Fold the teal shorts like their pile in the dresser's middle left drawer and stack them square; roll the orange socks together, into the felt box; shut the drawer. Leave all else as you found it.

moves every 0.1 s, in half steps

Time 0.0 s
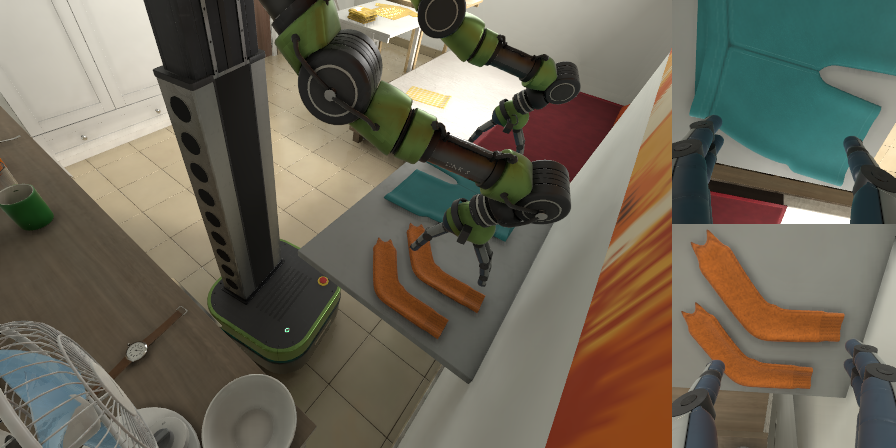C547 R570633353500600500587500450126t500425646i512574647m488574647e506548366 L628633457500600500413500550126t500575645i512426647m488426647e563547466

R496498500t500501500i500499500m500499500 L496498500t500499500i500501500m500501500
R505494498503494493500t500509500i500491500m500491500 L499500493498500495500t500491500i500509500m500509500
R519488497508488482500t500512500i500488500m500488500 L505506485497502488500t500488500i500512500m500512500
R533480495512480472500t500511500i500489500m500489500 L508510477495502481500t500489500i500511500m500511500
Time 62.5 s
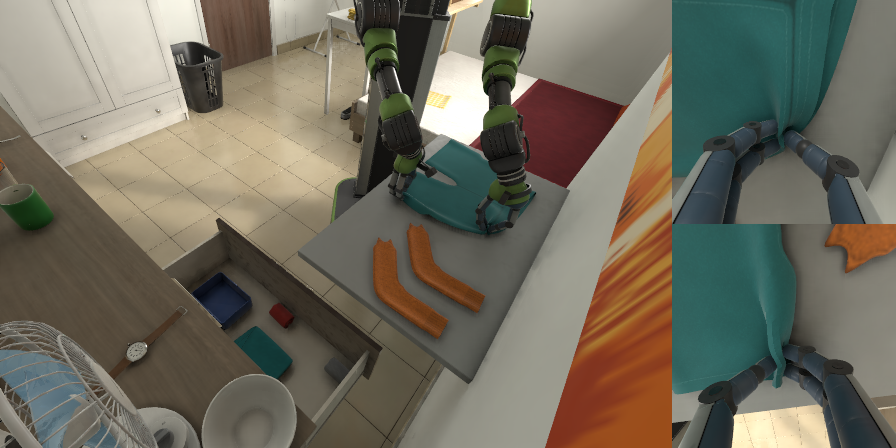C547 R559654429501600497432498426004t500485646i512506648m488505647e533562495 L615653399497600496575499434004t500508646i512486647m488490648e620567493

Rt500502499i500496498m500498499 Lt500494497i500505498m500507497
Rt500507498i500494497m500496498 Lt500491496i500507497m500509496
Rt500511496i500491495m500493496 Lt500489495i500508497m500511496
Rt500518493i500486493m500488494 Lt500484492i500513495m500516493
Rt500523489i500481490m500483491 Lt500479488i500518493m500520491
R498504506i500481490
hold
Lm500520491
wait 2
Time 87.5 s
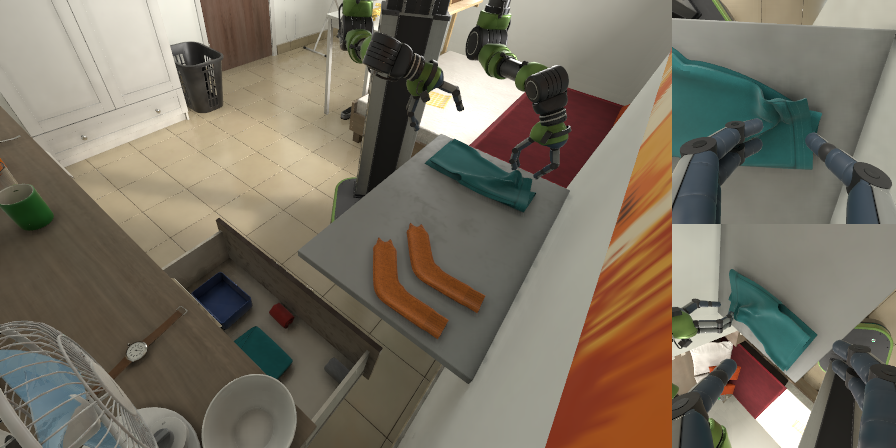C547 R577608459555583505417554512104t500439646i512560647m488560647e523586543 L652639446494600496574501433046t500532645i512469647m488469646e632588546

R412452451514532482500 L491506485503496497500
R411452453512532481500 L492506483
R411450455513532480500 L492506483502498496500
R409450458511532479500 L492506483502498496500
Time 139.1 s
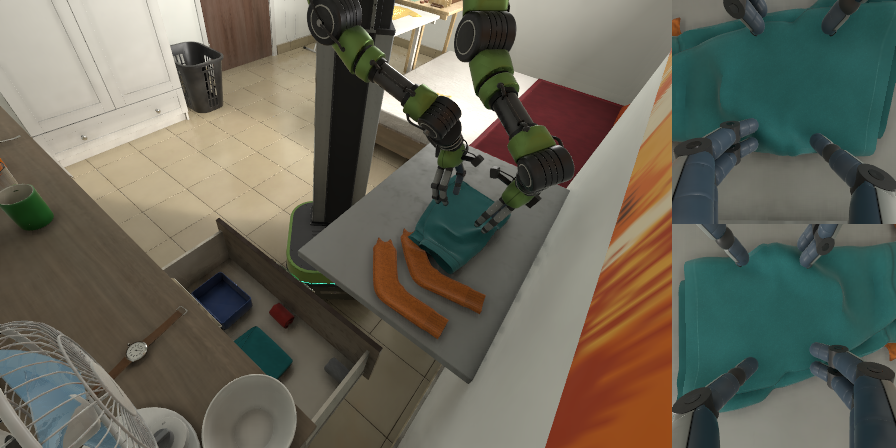C547 R591647421517594471426492433056t500463646i512536646m488536647e504558473 L612647398480597512574506567055t500537645i512464647m488464647e590557457

R503524499 L499524502
R500520500 L499518502
R499514502 L497516501
R499512502 L497514503
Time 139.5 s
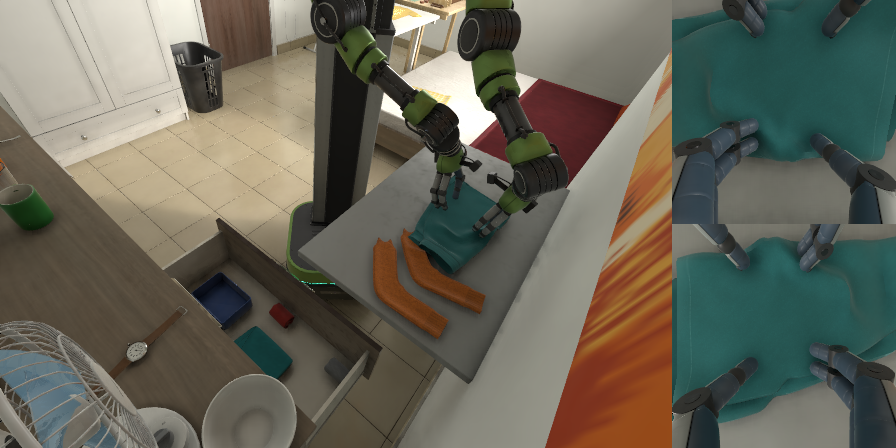C547 R591650421518594470426493433056t500463646i512536646m488536647e506556471 L612651398481597513574505567055t500537645i512464647m488464647e590556454

L497510501
hold
hold
L498498504
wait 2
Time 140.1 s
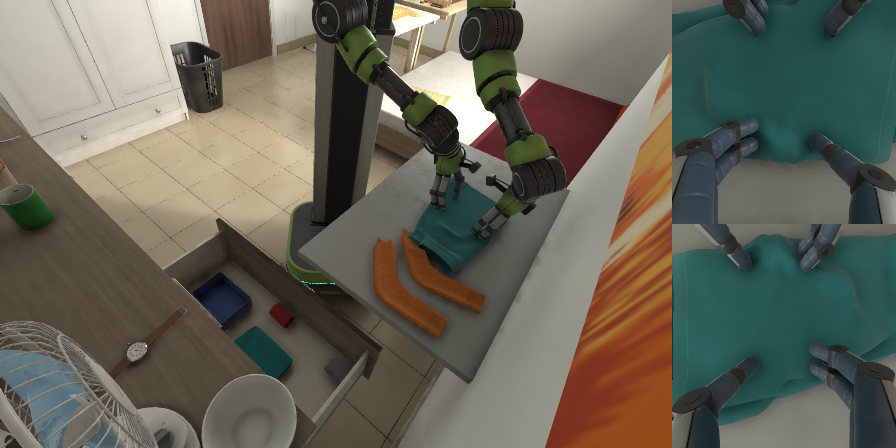C547 R591651421518594470426493433056t500463646i512536646m488536647e507556471 L612652398481597513574506567055t500537645i512464647m488464647e590555453

R497500501 L498500504
R497502501 L497502503
L497504503
R497502501 L497506503
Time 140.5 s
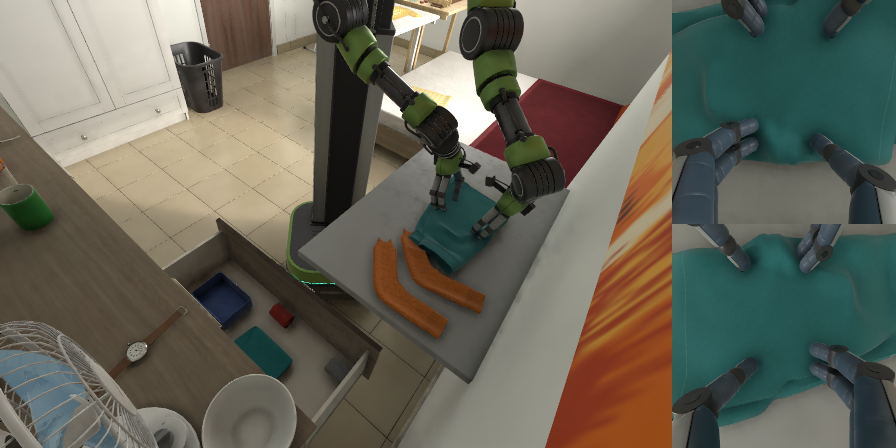C547 R591652420518594470426493433056t500463646i512536646m488536647e507556471 L612653398481597513574505567055t500537645i512464647m488464647e591555452

L497506503
R499502502 L496506505
hold
R500502500 L496504505
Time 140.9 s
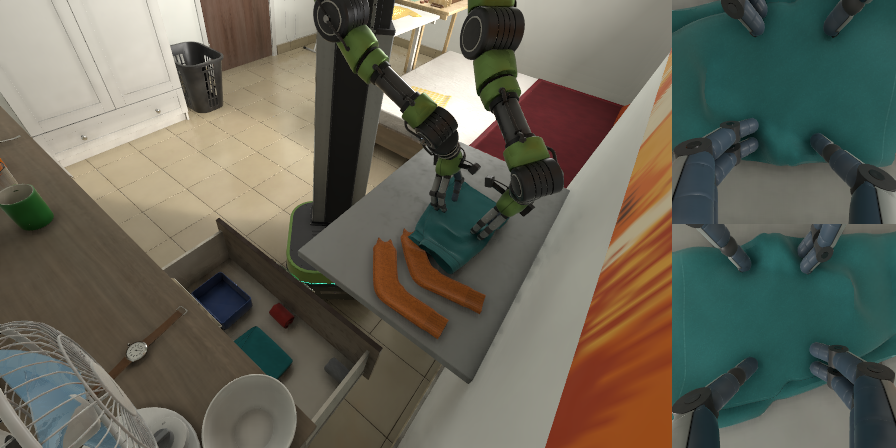C547 R591652420518594470426493433056t500463646i512536646m488536647e508555470 L611653398481597513574506567055t500537645i512464647m488465646e591554452

Lm500499500
R498502499 Lt500500501
hold
R497502501 Lm500498501
Rm500500499
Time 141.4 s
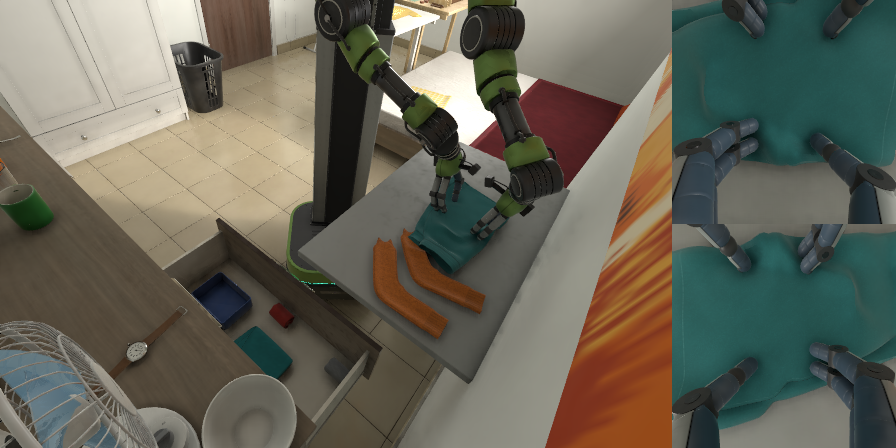C547 R591653420518594470426493433056t500463646i512536646m488536647e509555469 L611653398481597513574505567056t500537646i512464647m488464646e591554451

R500502500
hold
R498502499
hold
R497504501
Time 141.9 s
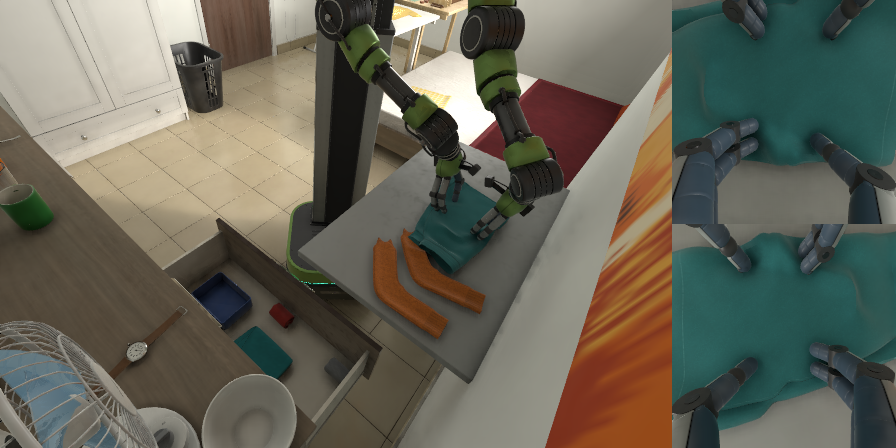C547 R591653420518594470426493433056t500463646i512536646m488536646e509554469 L611653398481597513574505567055t500537646i512464647m488464646e591554451

Lm500498501
Rm500500501
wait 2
Rt500505500i500495500m500495500 Lt500495500i500505500m500505500
hold
Rm500495500 Lt500495500i500505500m500505500
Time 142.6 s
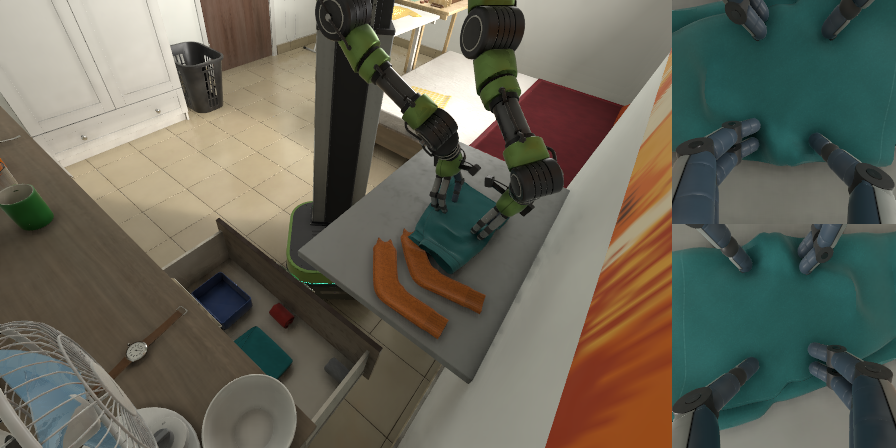C547 R591653420519594470426493433051t500465645i512533646m488534647e509554469 L611653398481597513574505567051t500535646i512467647m488466647e591554451

Rt500505500i500495500m500495500 Lt500495500i500505500m500505500
R497504501t500505500i500495500m500495500 L498502506t500495500i500505500m500505500
Rt500505500i500495500m500495500 L498504506t500495500i500505500m500505500
Rt500505500i500495500m500495500 Lt500495500i500505500m500505500
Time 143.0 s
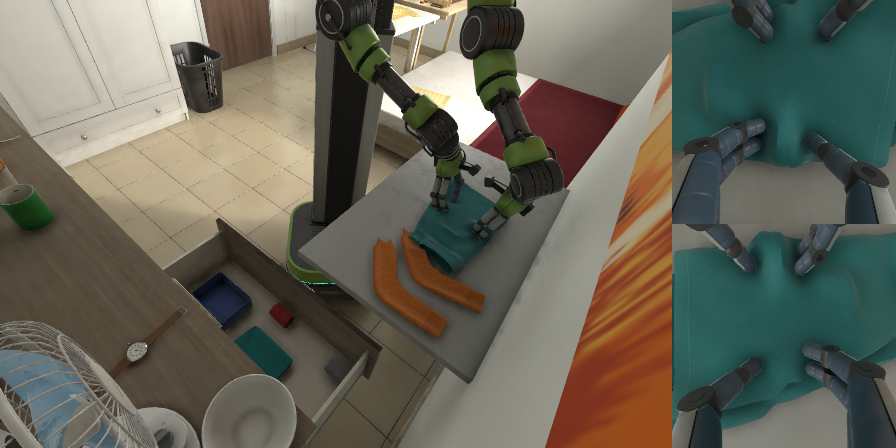C547 R592653420518594470426493433044t500469645i512528646m488531647e509554469 L611653398481597513574506567043t500530646i512472647m488468647e591554452

Rt500505500i500495500m500495500 Lt500494500i500505500m500505500
Rt500505500i500495500m500495500 Lt500494500i500505500m500505500
Rt500505500i500495500m500495500 Lt500494500i500505500m500501500
Rt500505500i500495500m500495500 Lt500494500i500505500
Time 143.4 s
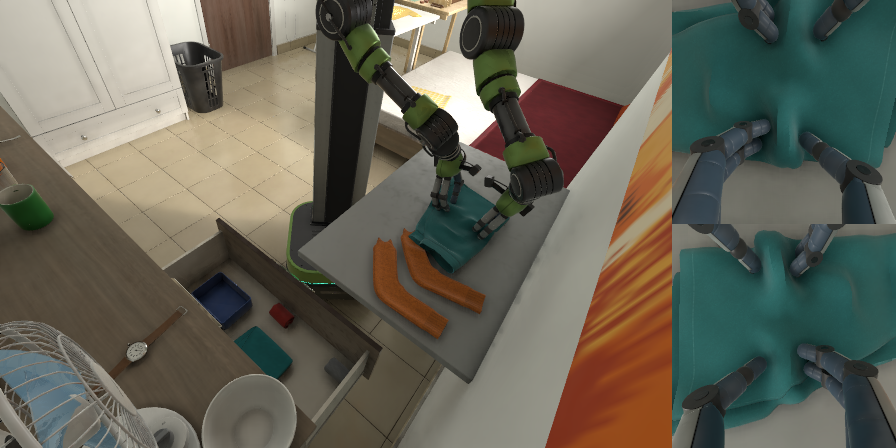C547 R592653420518594470426493433035t500473645i512522646m488529647e510554469 L611653398481597512574506567034t500524646i512478647m488469647e591554452

Rt500505500i500495500m500495500 Lt500494500i500505500
Rt500505500i500495500m500494500 Lt500494500i500506500
Rt500505500i500495500 Lt500494500i500506500
Rt500505500i500495500m500494500 Lt500494500i500506500
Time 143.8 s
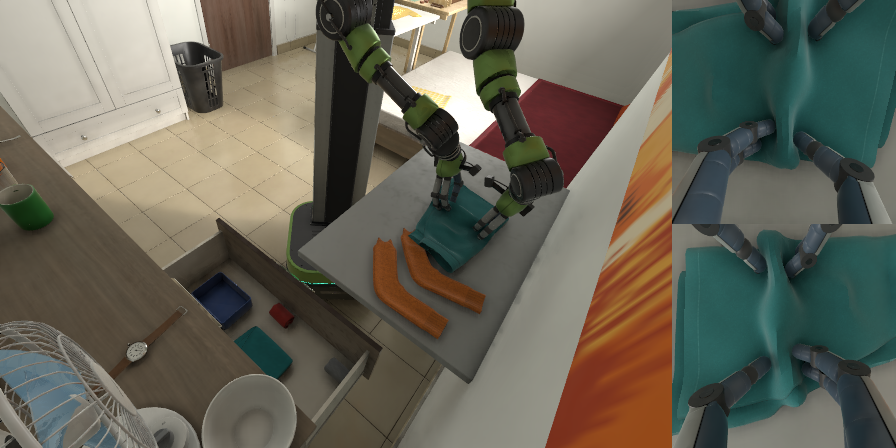C547 R592653420518594470426493433026t500478646i512517647m488526647e510554469 L611653398481597512574506567025t500518646i512483647m488468646e591554452

Rt500505500i500495500m500494500 Lt500494500i500506500
Rt500505500i500495500 Lt500494500i500507499
Rt500505500i500495500m500494500 Lt500494500i500507499
Rt500505500i500494500m500499500 L498506506t500494499i500508499
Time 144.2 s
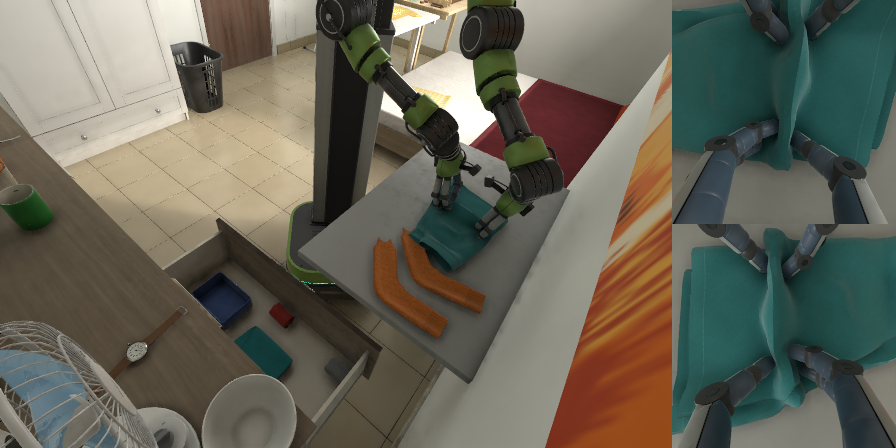C547 R592653420518594470426493433018t500483646i512512647m488523647e510554469 L611653398481597512574506567018t500513646i512487648m488468646e591554452

Rt500506500i500494500 Lt500498499
Rt500506499i500493499 Lt500497499i500504498
Rt500502500i500492499 Lt500494498i500507497m500504500
Rt500502499i500496498 Lt500491496i500508496m500506499
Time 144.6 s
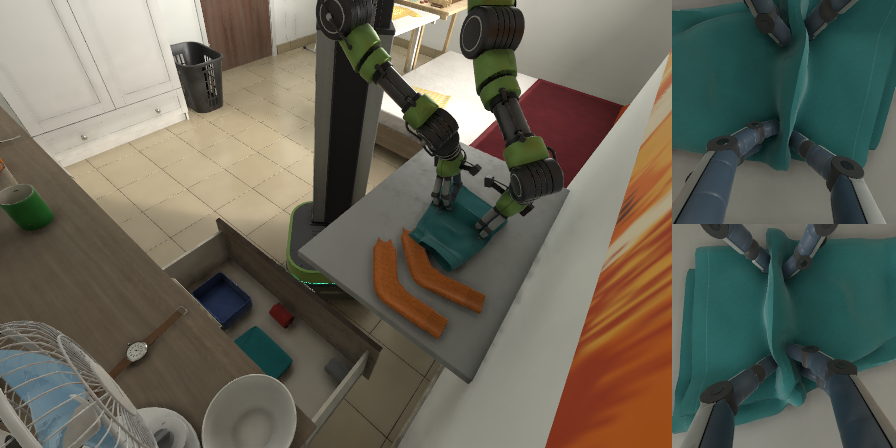C547 R592653420518594470426493433015t500485646i512510649m488524647e510554469 L611653398481597512574506567014t500510646i512488648m488469646e591554451

Rt500506498i500493497m500496499 Lt500492497
Rt500509497i500491496m500493499
Rt500513495i500488495m500491498 Lt500491496i500510496m500507499
Rt500519491i500483492m500486496 Lt500484492i500516493m500512498
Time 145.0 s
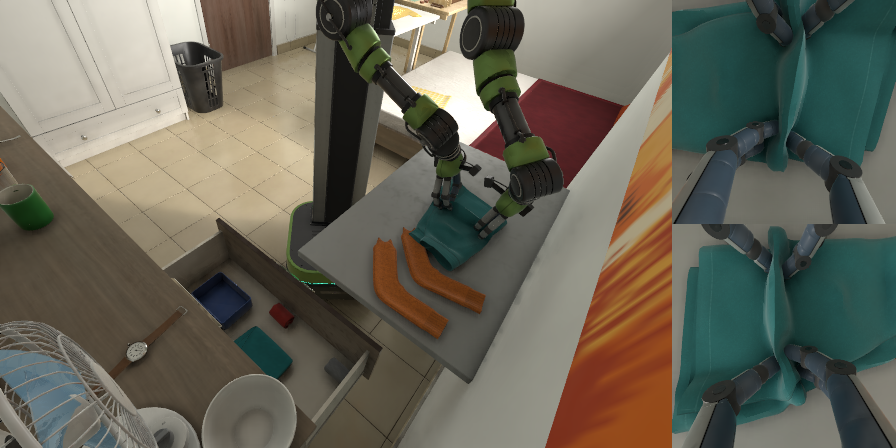C547 R592653420518594470426493433007t500490645i512508647m488520646e510554469 L611654398481597512574506567010t500507644i512488647m488472645e591554452

Rt500520489i500481490m500484494 Lt500480489i500519491m500515497
Rm500486495
Li500520491m500512497
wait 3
R498500506 L500498504
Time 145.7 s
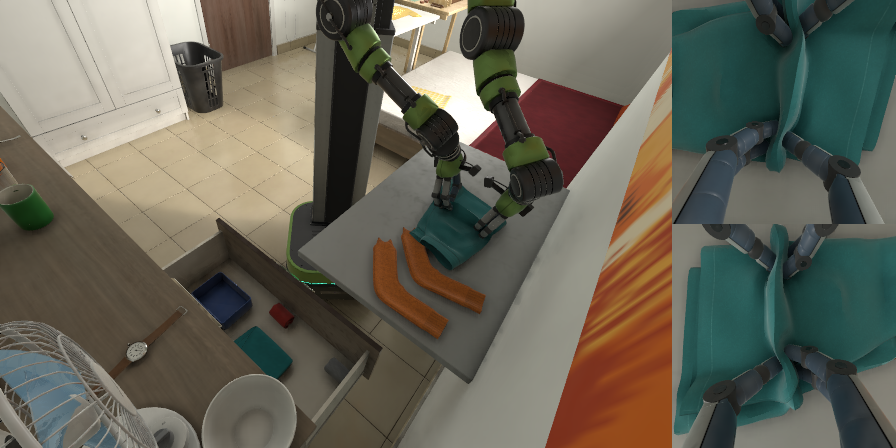C547 R592653420518594470426493433004t500491644i512508647m488517645e510554469 L611654398481597512574506567005t500505643i512488647m488477644e591554452

R496494505499498502500 L500494504500498500500
R496492505 L500492504
R497486503498498504500 L500488504497498501500
R498478504495500507500 L498478504496500505500i500521491
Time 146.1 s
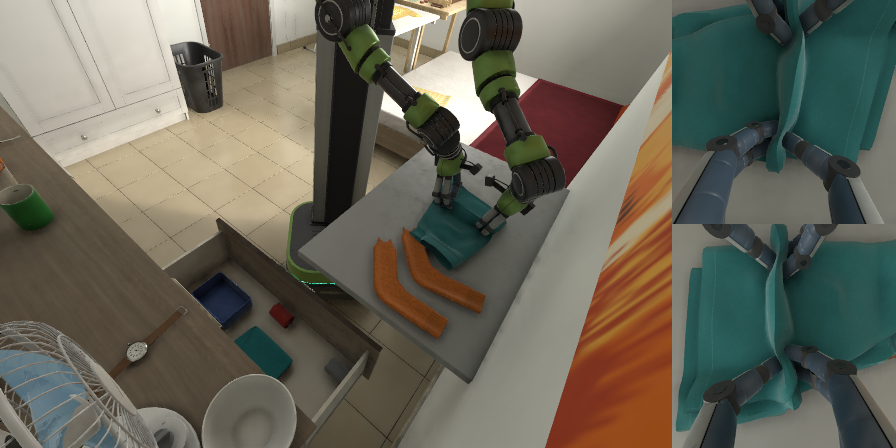C547 R591652420517594469427491432003t500491644i512508647m488516645e509555470 L611652398480597512573507568003t500505643i512488647m488480644e590555453

R498468504492500509500 L498466504492500509500
R498460504488500512500 L498458504488500512500t500483491
R498456504488500512500 L498456504487500514500
R498456504487500514500 L498456504487500514500m500507498
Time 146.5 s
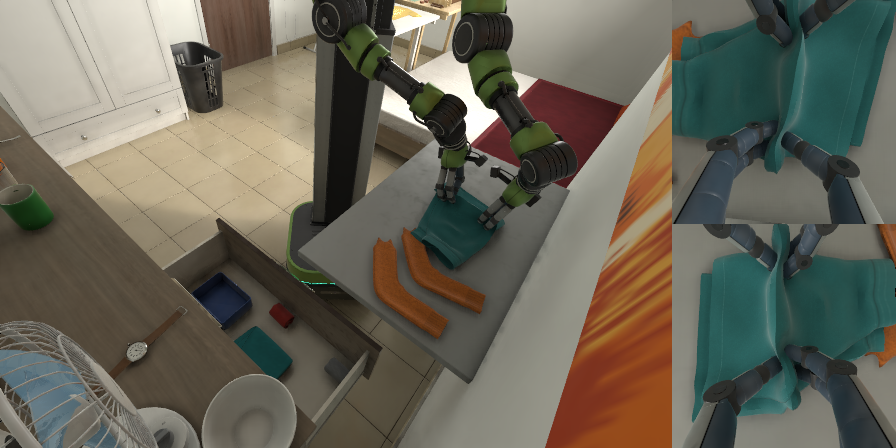C547 R591647420512593465428484433003t500491644i512509647m488515645e507557473 L611647398474596507572515568003t500504643i512488647m488481644e590559460

R497458503487500514500 L497458503487500514500t500483491
R497456501487500514500 L497458501487500514500
R497456503487500514500 L497458501487500514500m500508498
R496454500485500515500 L496452500485500515500
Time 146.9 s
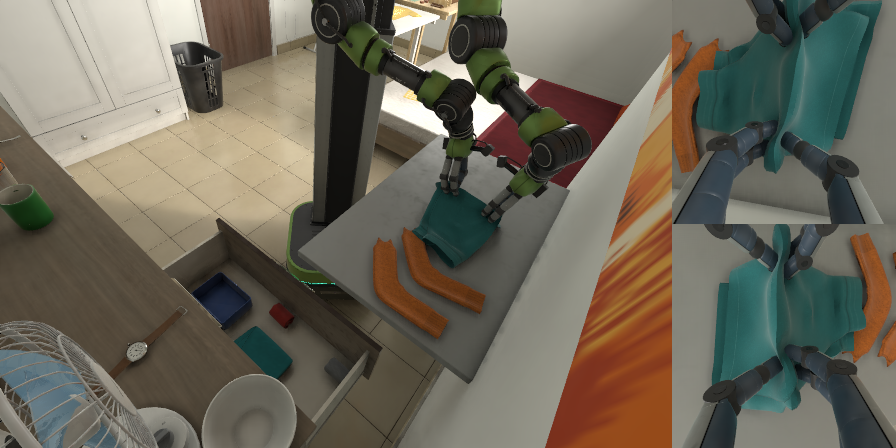C547 R591639420504590457430472435003t500492643i512509647m488515645e506558476 L611640398466594499570526566003t500504643i512487648m488481644e590562466

R492450499483500519500 L494448499484500517500i500523490
R492448499481498518500 L493446497481500518500
R492454499484498517500 L493448497483500519500t500483490
R494470499 L494462498487500514500
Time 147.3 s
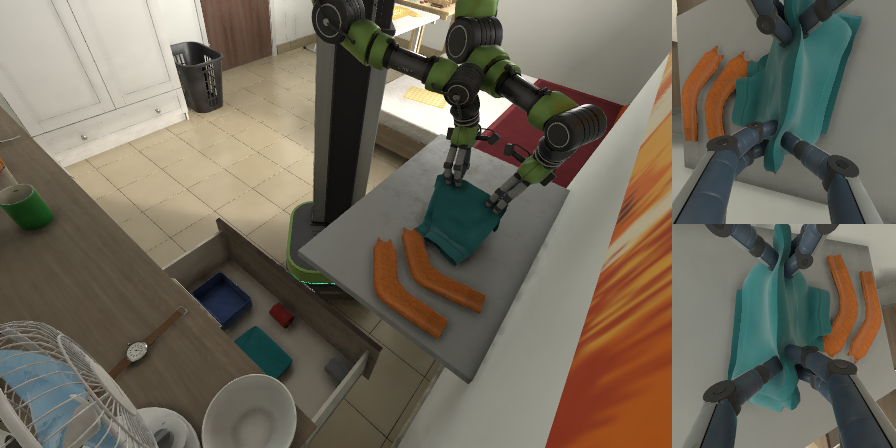C547 R590632419496586449433460437003t500492643i512509647m488516645e506558478 L610631397457590490567539563002t500504643i512487648m488481645e590564471

R496484500495500507500
L496490500
hold
hold
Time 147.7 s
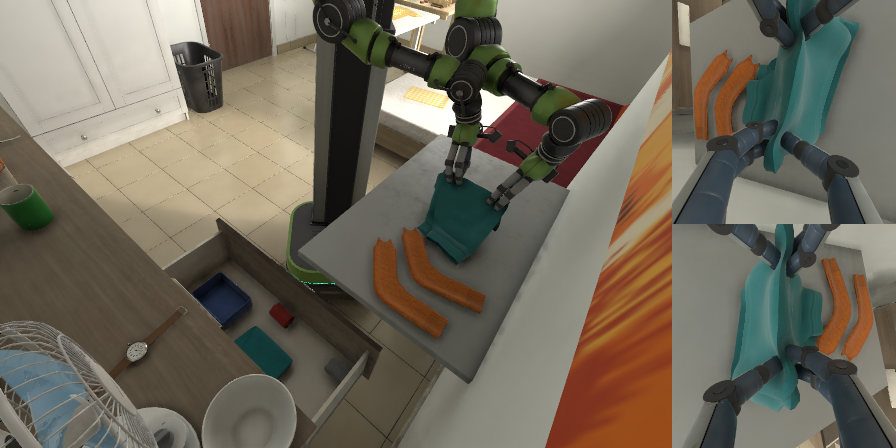C547 R590630418494585448434458438003t500492643i512509647m488516645e507558478 L609630397455589488566542562002t500504643i512487648m488481645e590564472

hold
hold
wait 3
R483486504497490503500 L492488509497490503500
R469472502493482506500 L484476517493480506500
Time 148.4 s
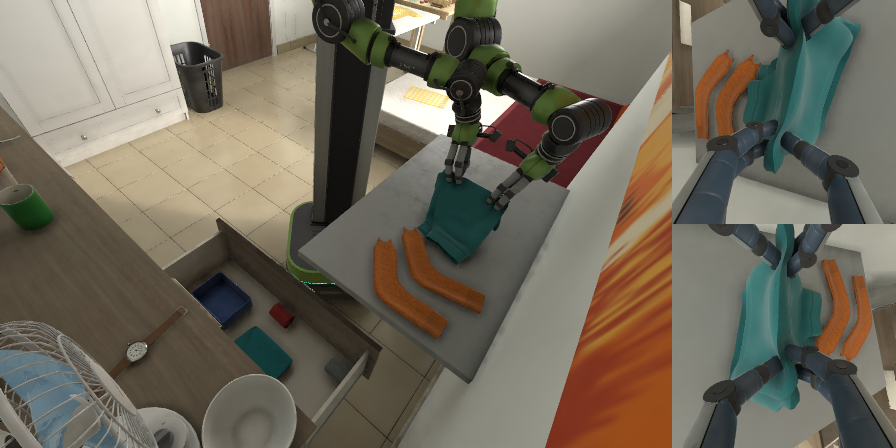C547 R589630418495585448435457437003t500492643i512509647m488516645e507559478 L609629397455588488565542563002t500504643i512487648m488481645e590564473

R457462503491474507500 L479468524491474507500
R454458502490472509500 L476464525490472509500
R454460500488474508500 L472462518490474509500
R457462494487478510500 L471462511487478510500
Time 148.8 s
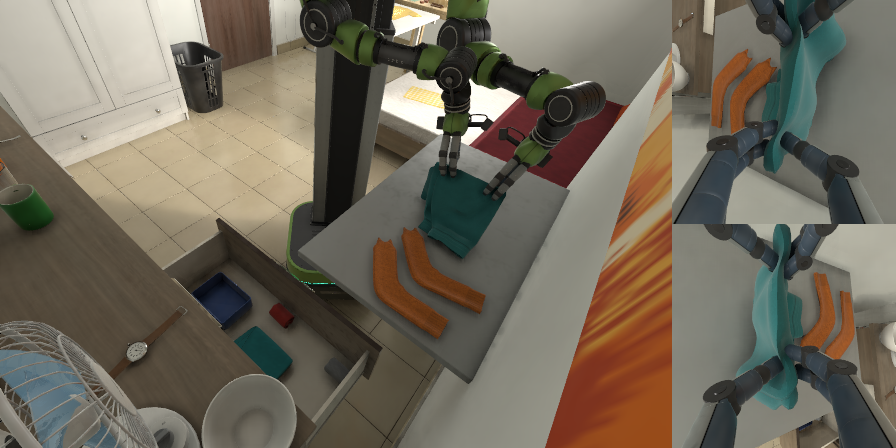C547 R583624418500582443446451431003t500492643i512509647m488516645e499562482 L606624400454586476554548569002t500503643i512487648m488481645e587567481

R458462491485482509500 L469464506487482510500
R457462488484484511500 L470464504485482509500
R457462488484484511500 L469462506485482509500t500483491
R456464490484484511500 L467462505484482511500
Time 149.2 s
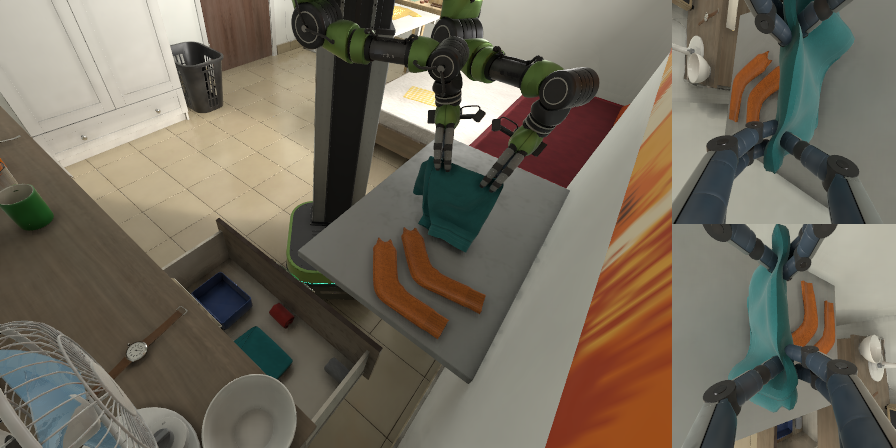C547 R576617416502576435457442431003t500492643i512509647m488516645e494565484 L600618400453580463543557570002t500503643i512487648m488481645e585568487

R456462490485482509500 L467460505484484511500
R456462492485482509500 L467462505484484511500
R456462490485482509500t500517491 L467462505485484509500
R457462488484484511500 L466462503485484509500
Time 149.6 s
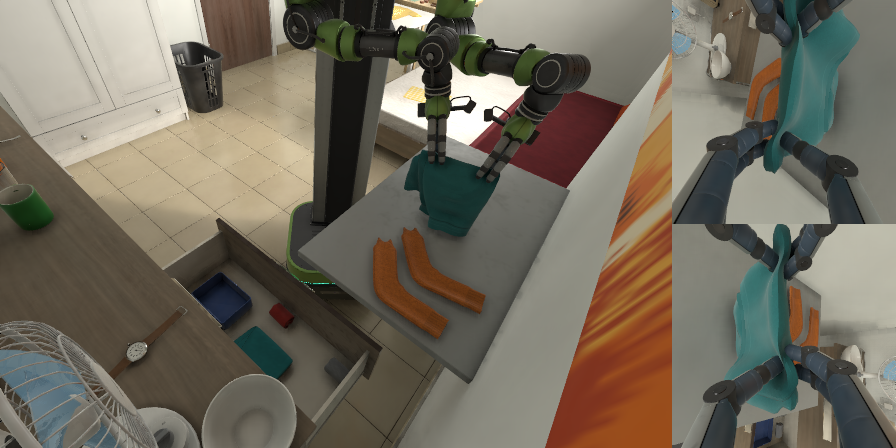C547 R569611413505571430467435432003t500492643i512509647m488515645e488566487 L595612400453574452533565569002t500503643i512487648m488481645e582569493

R457462479485486509500 L466460494486484507500
R455460467486488507500 L462460481486486507500
R455460459487488505500i500480490 L462460472487486505500m500509497
R454460456487488505500 L460460467487488505500
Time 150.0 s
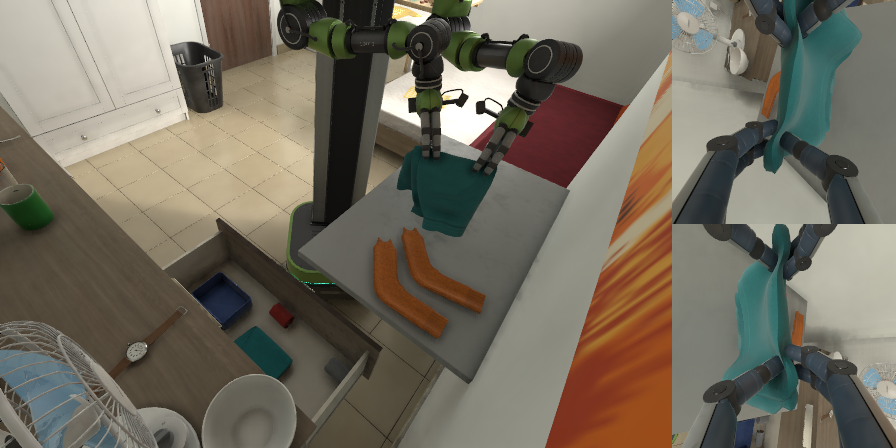C547 R562605408508566425474429435003t500492643i512509647m488515645e484567488 L590605397455569443525571566002t500503643i512487648m488481645e580570497

R455460454487488505500 L461458465488488503500
R455458454488488503500 L461458465487488505500
R455458454488488503500 L460458467487488505500
R454460456488488503500 L460458467487488505500
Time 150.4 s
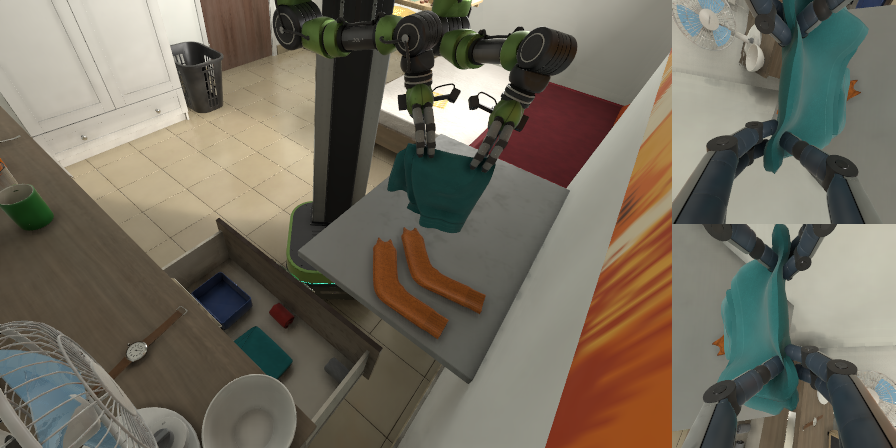C547 R556599400513561422480424438003t500492643i512509647m488515645e482568488 L583599391457564436519576563002t500503643i512487648m488481645e580570496

R454460456487488505500 L460458467488488503500
R455460454487488505500 L461458465488488503500
R455466452489490504500 L461464464490488502500
R457472449492490503500 L461472459492490503500
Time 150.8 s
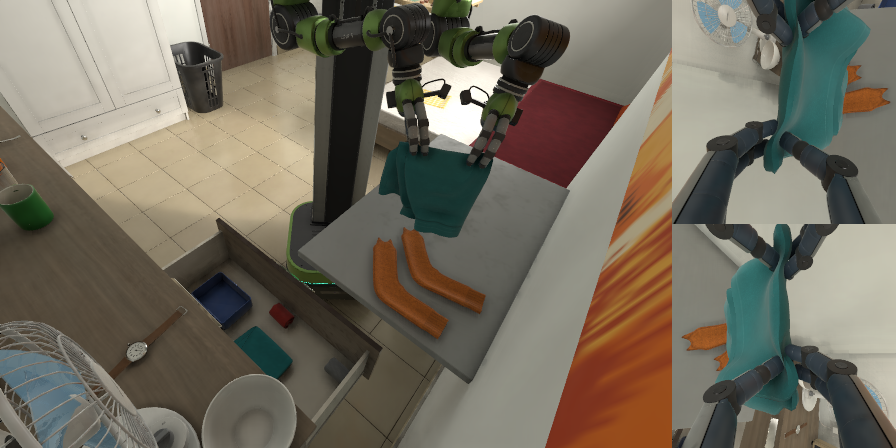C547 R549593392517556419486420442003t500492643i512509647m488515645e480568488 L577593385461559429514579559002t500503643i512487648m488481645e580569495

R458476447495492502500 L462476457495492502500
R458480447496492500500 L463480455495492502500
R458480447496492500500 L462480453496492500500
R458480447496492500500 L461480455496492500500
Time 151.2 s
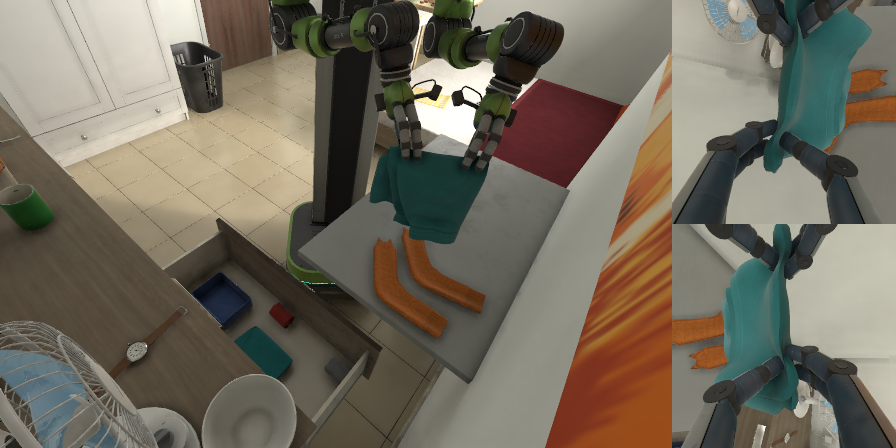C547 R543590383520554418489419443003t500492643i512509647m488515645e479568485 L571590377464557426510581558002t500503643i512487648m488481645e580569491

R458480447497492501500 L461478455496492500500
R460480448497492501500 L463478455496492500500
R460480448495494502500 L463480454496492500500
R461480450495494502500 L465482456497492501500
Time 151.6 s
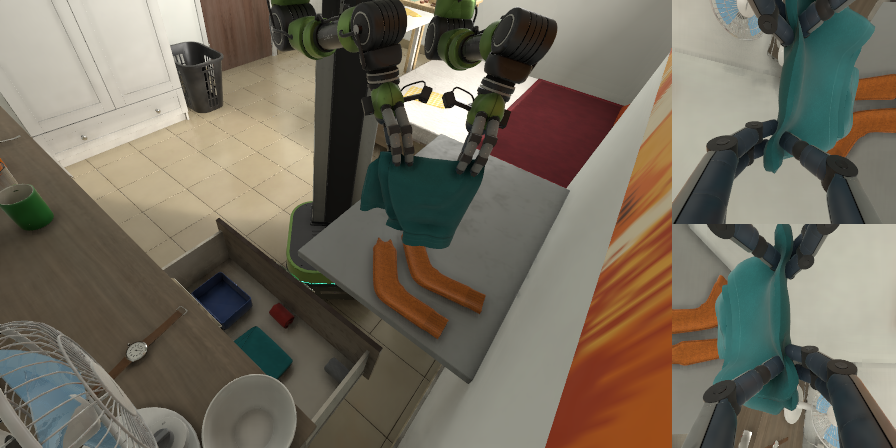C547 R537587374523553418492417444003t500492643i512509647m488515645e479567481 L566587369467555424508582556002t500503643i512487648m488481645e579568485

R469484465 L474486469
hold
L494494498
hold
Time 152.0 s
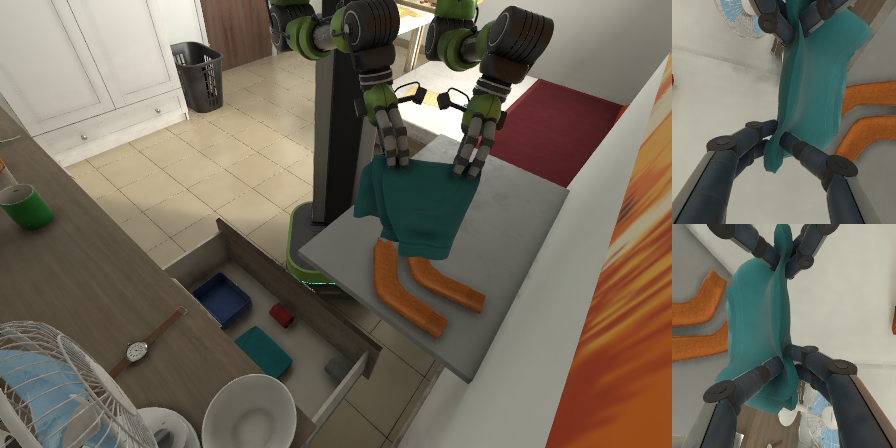C547 R534586370524552418493417445003t500492643i512509647m488515645e479566479 L563585365468555423507582556002t500503643i512487648m488481645e578567481

hold
hold
hold
hold
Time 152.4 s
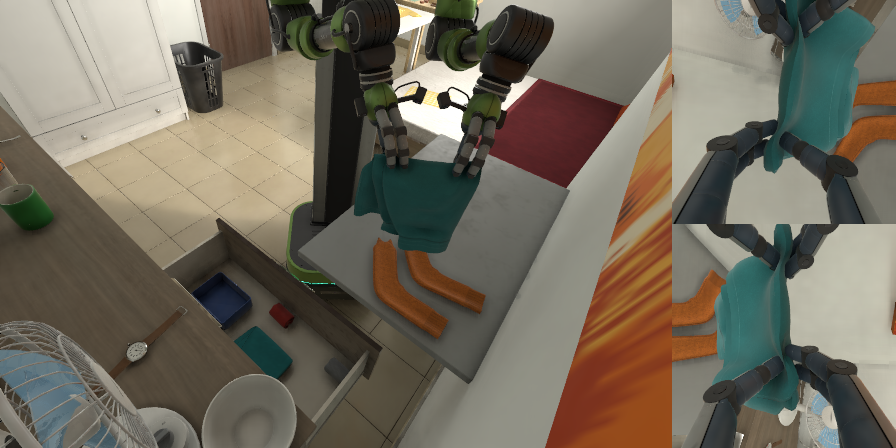C547 R534585370524552418493417445003t500492643i512509647m488515645e479566479 L563585366468555423507582556002t500503643i512487648m488481645e578567481

hold
hold
hold
hold
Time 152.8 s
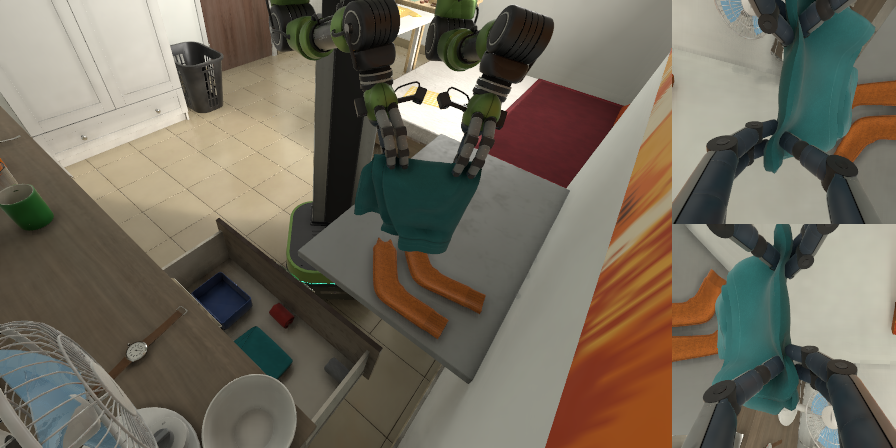C547 R534585370524552418493417445003t500492643i512509647m488515645e479566479 L563585366468555423507582556002t500503643i512487648m488481645e578567481

hold
hold
hold
hold
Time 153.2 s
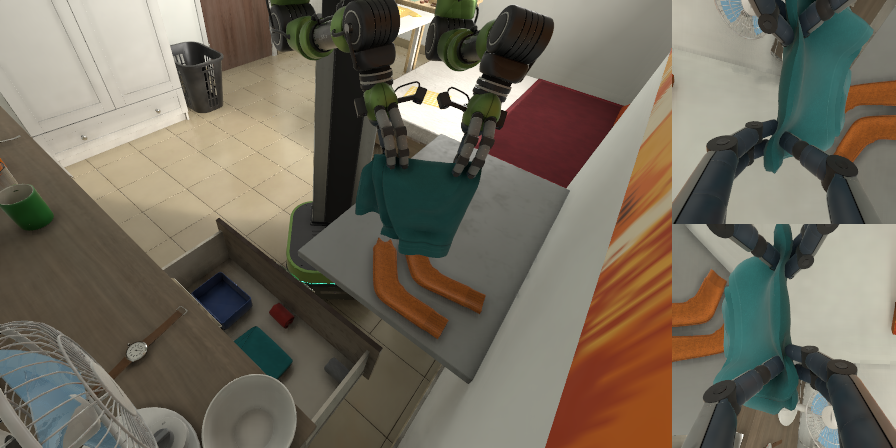C547 R534585370524552418493417445003t500492643i512509647m488515645e479566479 L563585366468555423507582556002t500503643i512487648m488481645e578567481

hold
hold
hold
hold
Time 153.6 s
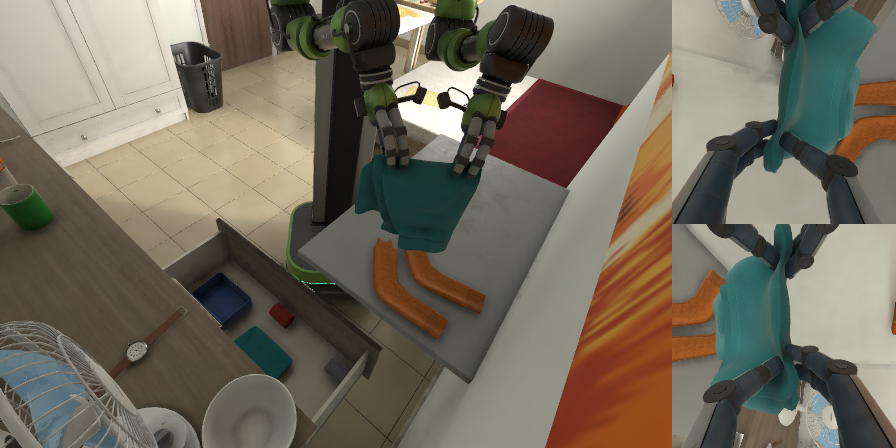C547 R534585370524552418493417445003t500492643i512509647m488515645e479566479 L563585366468555423507582556002t500503643i512487648m488481645e578567481

hold
hold
hold
hold
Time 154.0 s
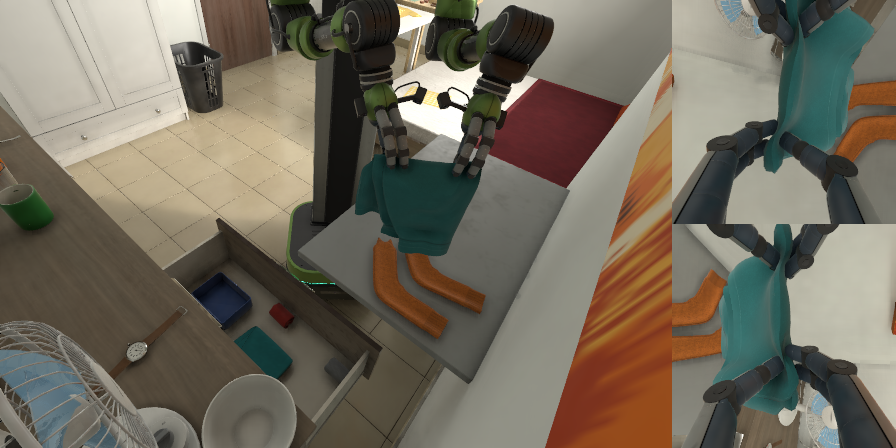C547 R534585370524552418493417445003t500492643i512509647m488515645e479566479 L563585366468555423507582556002t500503643i512487648m488481645e578567481

hold
hold
hold
hold
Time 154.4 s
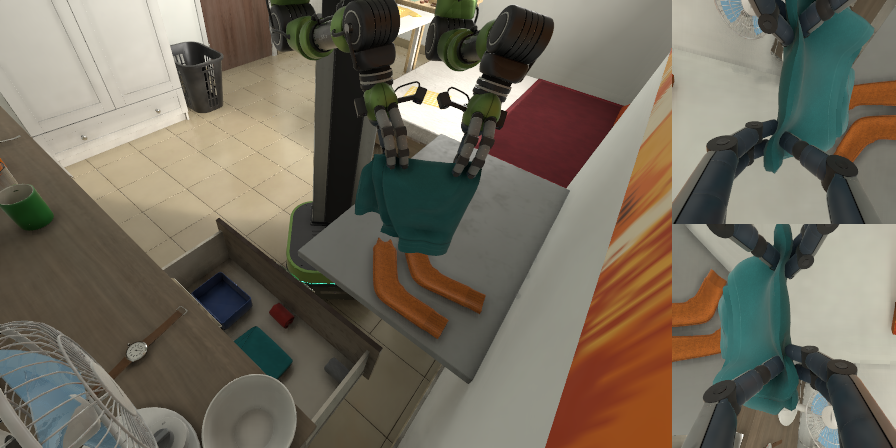C547 R534585370524552418493417445003t500492643i512509647m488515645e479566479 L563585366468555423507582556002t500503643i512487648m488481645e578567481

hold
hold
hold
hold
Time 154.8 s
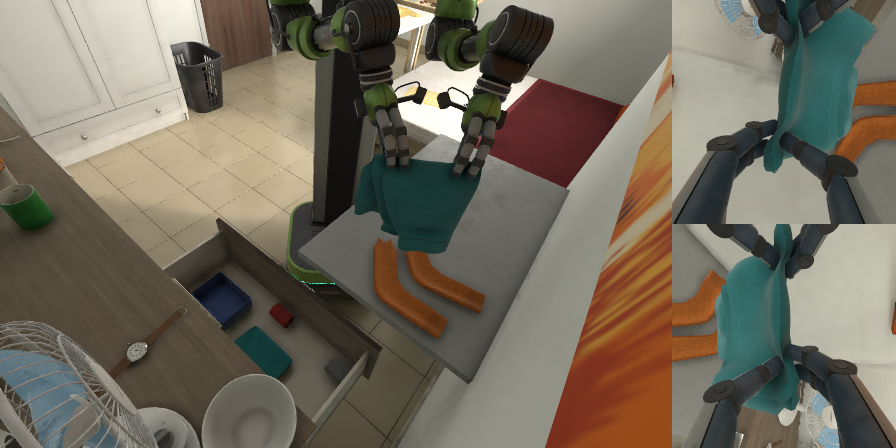C547 R534585370524552418493417445003t500492643i512509647m488515645e479566479 L563585366468555423507582556002t500503643i512487648m488481645e578567481

hold
hold
hold
hold
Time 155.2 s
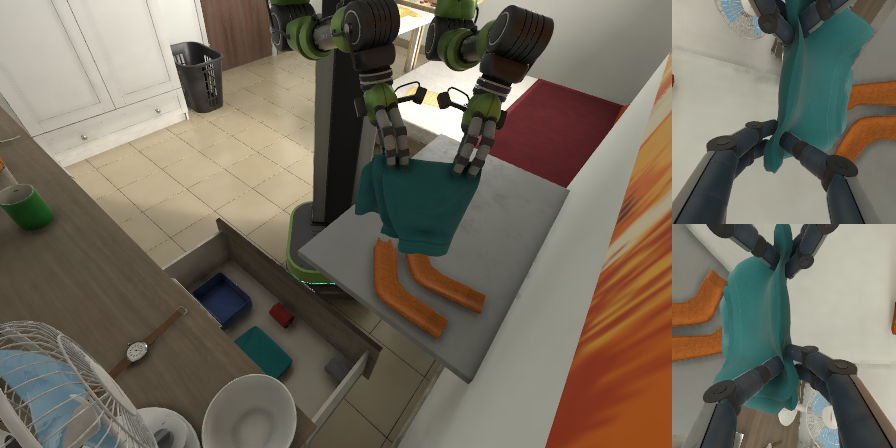C547 R534585370524552418493417445003t500492643i512509647m488515645e479566479 L563585366468555423507582556002t500503643i512487648m488481645e578567481

hold
hold
hold
hold
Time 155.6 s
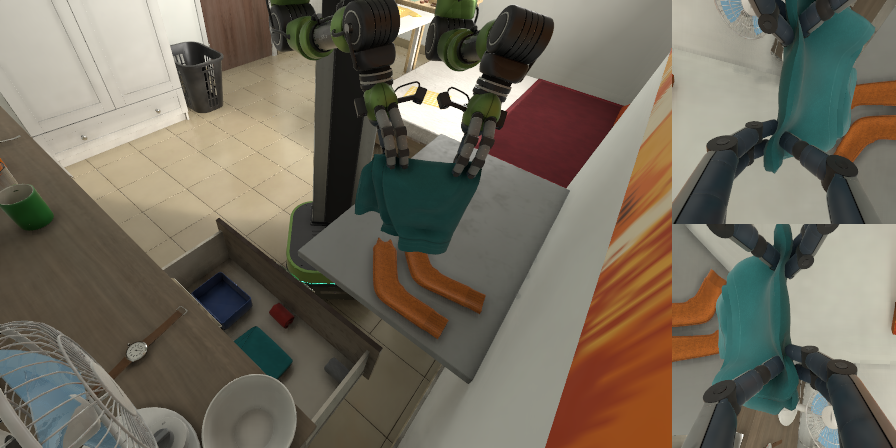C547 R534585370524552418493417445003t500492643i512509647m488515645e479566479 L563585366468555423507582556002t500503643i512487648m488481645e578567481

B500498496
B499494486
B499489472
R492498503 L495498502498500499500 B498483458
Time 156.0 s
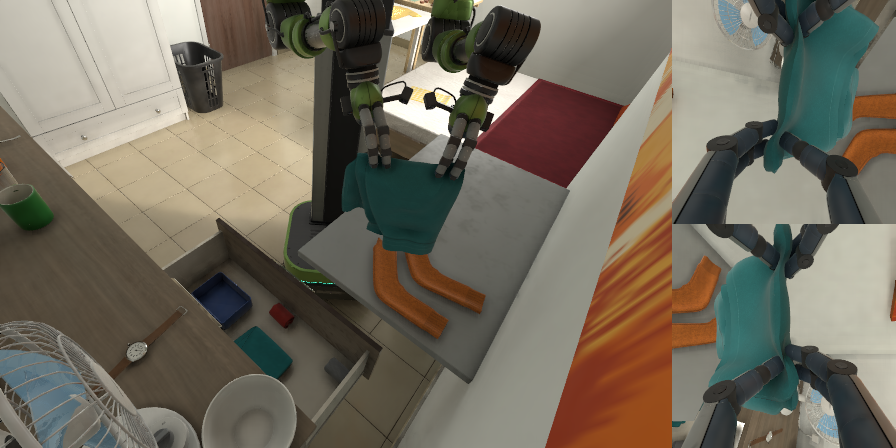C547 R523585370519552417490417446003t500492643i512509647m488515645e475566481 L552585364464555425509583556002t500503643i512487648m488481645e574567479

B497478446
B496473436
B496471429
B496470426
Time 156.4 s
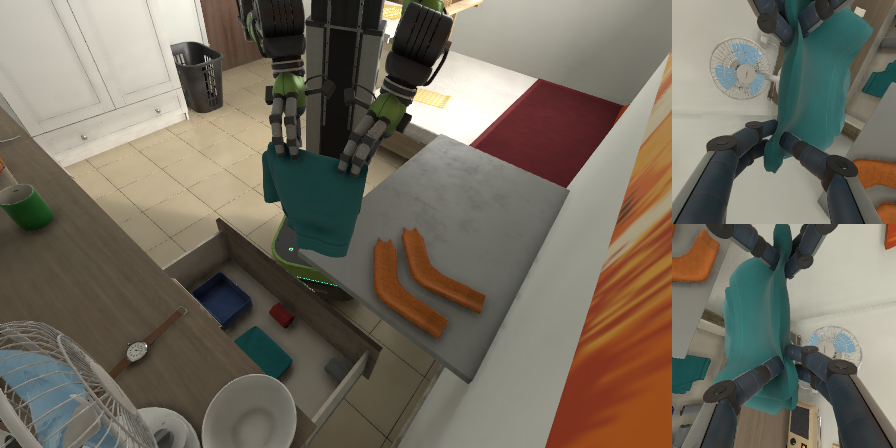C547 R487586373505552415481417448003t500492643i512509647m488515645e458566492 L514586363452555432519583553002t500503643i512487648m488481645e555567472

B496470425
B496471427
B496473432
B496476440
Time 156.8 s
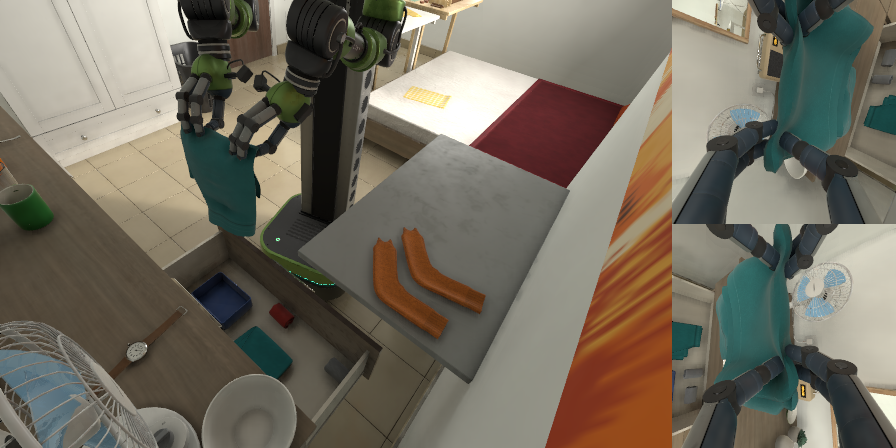C547 R439585388485552416469417454002t500492643i512509647m488515645e441566508 L463585372437555445531583547002t500503643i512487648m488481645e532567468

B497480451
B498485463
B500490477
hold
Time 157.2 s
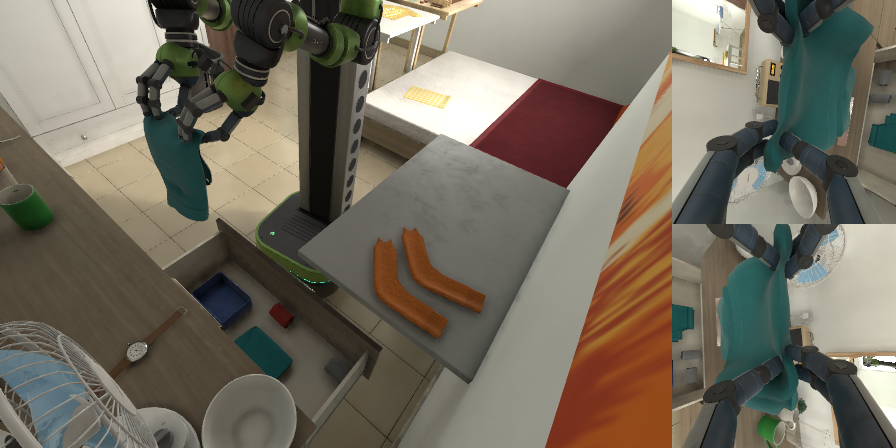C547 R421585398477552418465417457002t500492643i512509647m488515645e433566519 L443585379432555451535583544002t500503643i512487648m488481645e518567469

hold
hold
hold
L500496504
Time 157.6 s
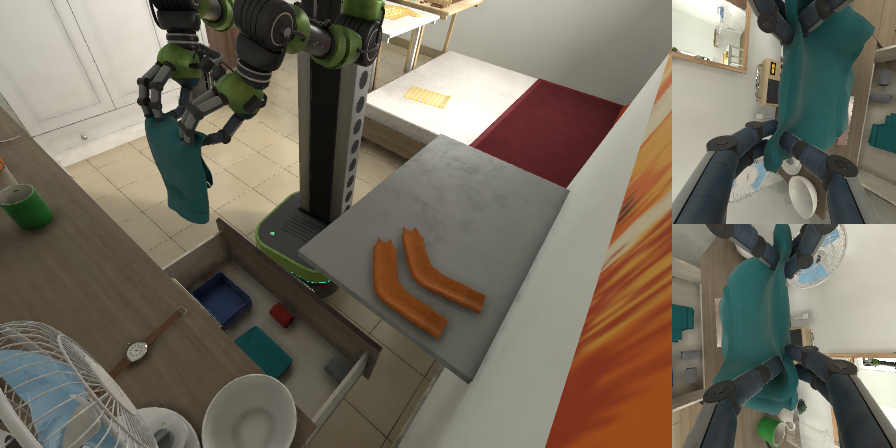C547 R422586397477552418465417457002t500492643i512509647m488515645e433566519 L444586378432555451535583544002t500503643i512487648m488481645e518567468

hold
hold
hold
hold
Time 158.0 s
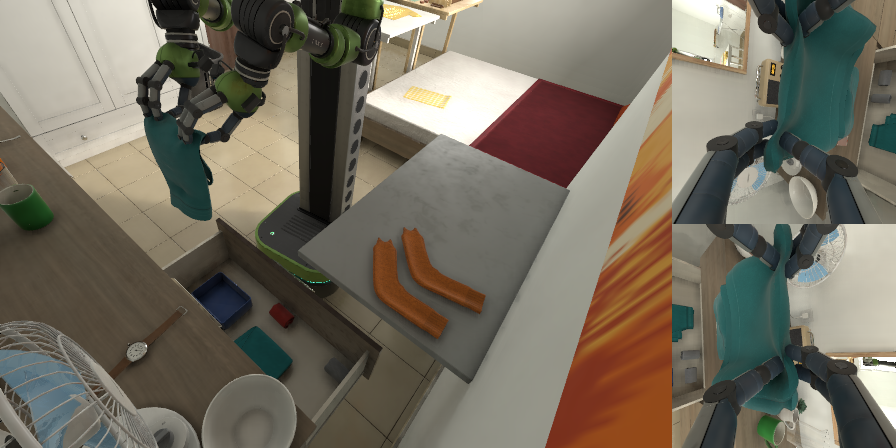C547 R421585398477552418465417457002t500492643i512509647m488515645e433566519 L444585379432555451535583544002t500503643i512487648m488481645e518567469

hold
hold
L501498503
hold
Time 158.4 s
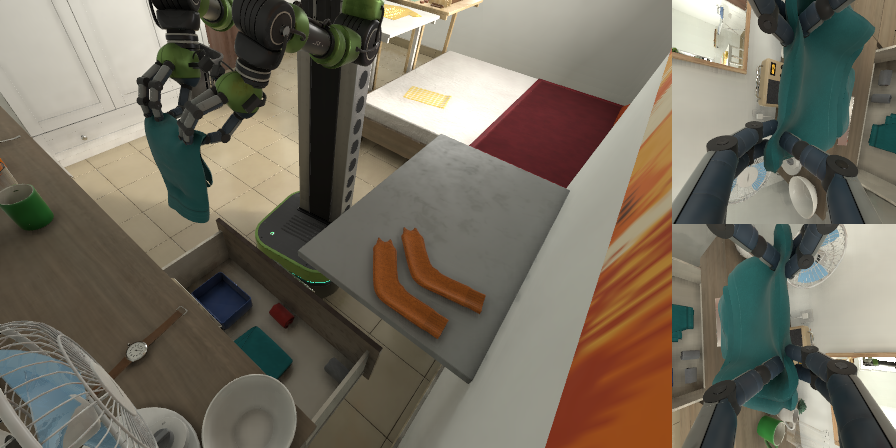C547 R422585397477552418465417457002t500492643i512509647m488515645e433566519 L444585378432555451535583544002t500503643i512487648m488481645e518567469

hold
hold
hold
hold
